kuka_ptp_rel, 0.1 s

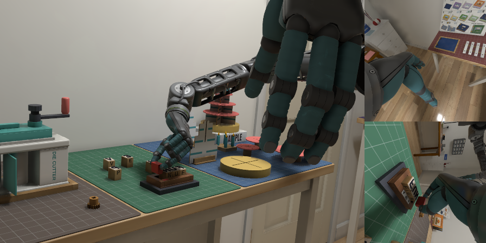R joints 84 68 -101 102 -34 46 34, 527 -202 65, 60 47 -65, -62 79 0, 13, tips 15 25 124, 16 62 126, 6 45 63, -10 43 56. L joints 4 117 12 115 95 -93 121, 443 455 310, 23 -22 -95, -2 -97 23, 96, tips 15 12 123, 21 -106 124, 4 -106 125, -13 -107 122. Torso joints 334. Base. Camera 529 813 362, -5 -98 -18, -100 3 7

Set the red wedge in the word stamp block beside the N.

R: PTP_REL {A1 -0.14, A2 0.07, A3 0.00, A4 0.08, A5 0.17, A6 -0.16, A7 -0.42}
R: GRIP(0.0)
L: PTP_REL {A1 0.05, A2 -0.02, A3 -0.03, A4 0.03, A5 -0.01, A6 -0.02, A7 0.00}
